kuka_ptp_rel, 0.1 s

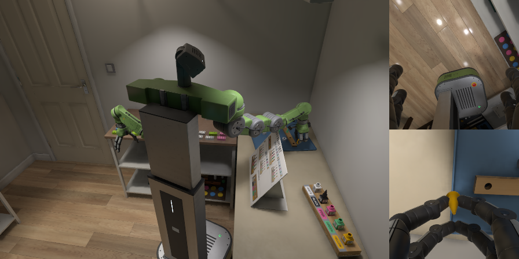R joints 24 64 -2 31 145 103 90, 674 -481 92, 10 -10 -99, 83 56 3, 6, tips 18 -12 145, 18 11 146, -18 6 143, -18 -4 143. L joints 91 -36 88 64 67 -156 139, 78 544 121, 0 0 -100, 96 -30 0, 126, tips 18 74 147, 18 -74 147, -18 -74 147, -18 74 147. Torso joints 677. Base. Camera -809 -566 1061, 72 45 -54, 50 -86 -5

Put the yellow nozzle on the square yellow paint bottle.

R: PTP_REL {A1 -0.01, A2 -0.84, A3 1.78, A4 1.18, A5 -1.34, A6 2.87, A7 -1.44}
R: GRIP(0.0)
L: PTP_REL {A1 0.03, A2 0.05, A3 -0.04, A4 -0.02, A5 0.00, A6 0.01, A7 -0.04}
